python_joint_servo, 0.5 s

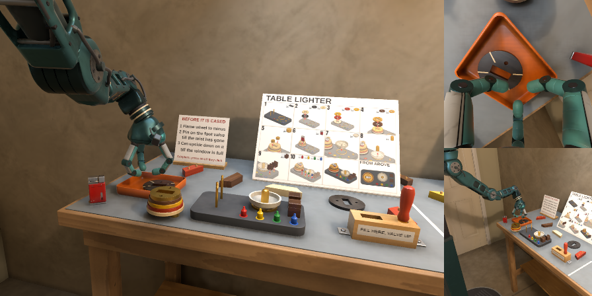R joints 0 41 48 -36 -91 -87, 591 -56 42, 1 6 -100, 5 100 6, 35, tips 0 -26 136, 22 13 136, -22 13 136. Torso joints 774. Base. Camera -139 -226 300, 97 -5 -24, -4 -100 4
arm.servo_j([-0.001, 0.723, 0.832, -0.636, -1.588, -1.515])
arm.gripper.move(0.035)
arm.move_thumb(0.000, -0.026, 0.136)
arm.move_index(0.022, 0.013, 0.136)
arm.move_middle(-0.022, 0.013, 0.136)
torso.move(0.774)
base.move(0.000, 0.000, 0.000)

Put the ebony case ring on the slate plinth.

arm.servo_j([-0.001, 0.724, 0.840, -0.636, -1.597, -1.522])
arm.move_middle(-0.023, 0.013, 0.136)
base.move(0.000, 0.000, -0.001)
